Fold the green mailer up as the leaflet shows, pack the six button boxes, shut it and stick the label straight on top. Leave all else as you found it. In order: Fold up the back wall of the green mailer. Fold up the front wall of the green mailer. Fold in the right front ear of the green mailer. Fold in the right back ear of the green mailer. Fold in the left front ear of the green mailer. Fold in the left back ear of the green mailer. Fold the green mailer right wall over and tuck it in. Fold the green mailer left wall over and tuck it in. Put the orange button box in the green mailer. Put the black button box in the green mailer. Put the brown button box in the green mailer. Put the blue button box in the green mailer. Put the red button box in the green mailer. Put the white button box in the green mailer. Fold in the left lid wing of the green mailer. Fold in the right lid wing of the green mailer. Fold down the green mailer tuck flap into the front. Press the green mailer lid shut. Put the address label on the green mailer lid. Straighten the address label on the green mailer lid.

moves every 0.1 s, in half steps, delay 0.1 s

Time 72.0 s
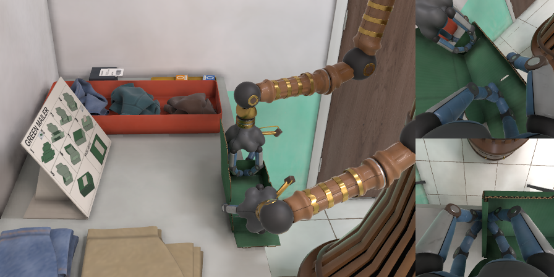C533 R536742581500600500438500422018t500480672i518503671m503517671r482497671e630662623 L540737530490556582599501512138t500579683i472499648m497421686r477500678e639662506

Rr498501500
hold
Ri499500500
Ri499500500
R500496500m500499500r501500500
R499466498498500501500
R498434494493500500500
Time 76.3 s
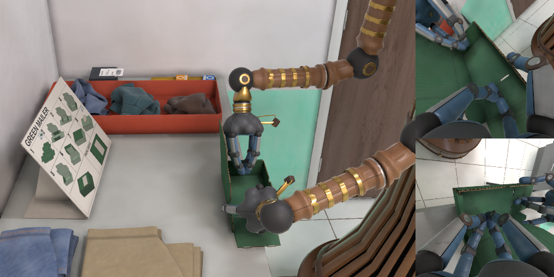C533 R536732570505587451436465431000t500495678i511501681m503512681r492505679e634663627 L540737530490556582599501512137t500579683i472499648m497422687r477500678e640662506

R505544456503500498500
R503548475
R502534489501500502500
R503520498
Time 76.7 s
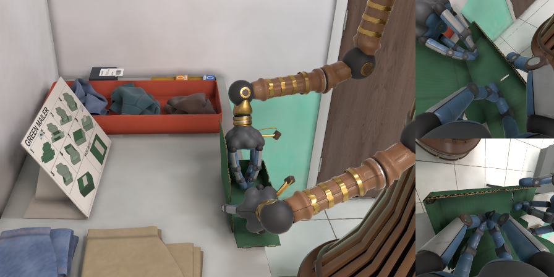C533 R537739560507588453436468430000t500494678i511501681m503512681r492505679e630662625 L540737530490556582599501512137t500579683i472499648m497422686r477500678e640662506

R503518501
R501516502
Rt500527480m497454462
hold
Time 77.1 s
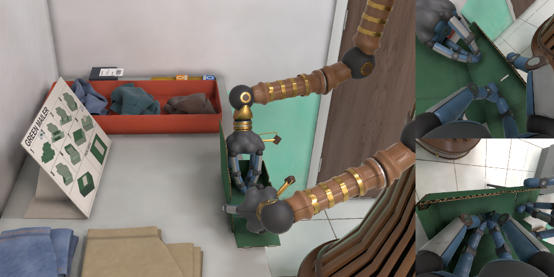C533 R537742560507588453437468430000t500495678i511501681m503512681r493505679e630662625 L540737530489556582599501512137t500579683i472499648m496421686r477500678e639662506

hold
Lt500523496m500489499r489500502
Lt500527494m501482497r490500501
Lt500527494m502482497
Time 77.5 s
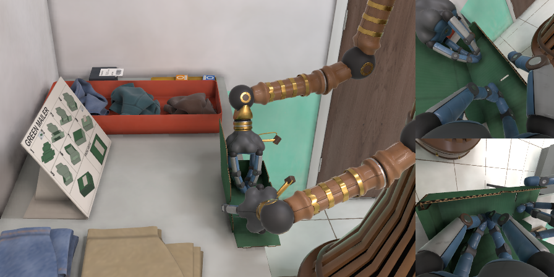C533 R537742560507588453436468430000t500495678i511501681m503512681r493505679e629662625 L540737530489556582599501512152t500589681i472499648m496417686r478500677e639662506

Lt500513497i500500501m501485496r488501503
Lt500504501i500500501m500493499r484502506
Lt500502501r484503506
Lt500504500r484504506
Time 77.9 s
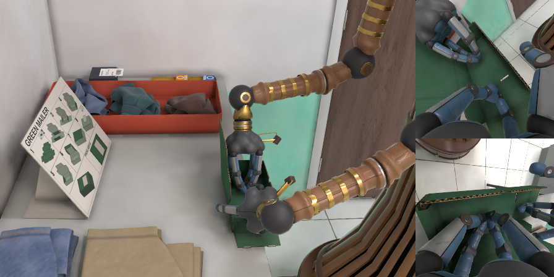C533 R537742560507588453436468430000t500495678i511501681m503512681r493505679e629662625 L540737531489556582599501512189t500609678i471499648m498400683r478499676e639662506

Lt500506499r484504506
Lt500507499
Lt500505498r484504505
Lt500503499r483504506
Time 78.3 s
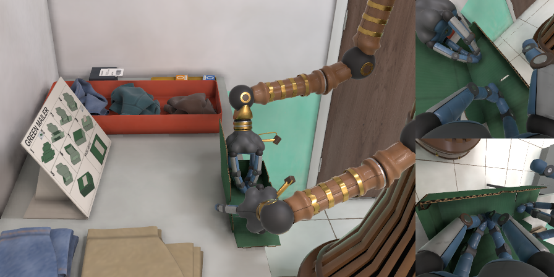C533 R537742560507588453436468430000t500495678i511501681m503512681r493505679e629662625 L540737531489556582599501512195t500615677i472499648m497400683r477500677e639662506

hold
L507510503
L507498503r483503506
L507484496
L506472454500504504500r485502504
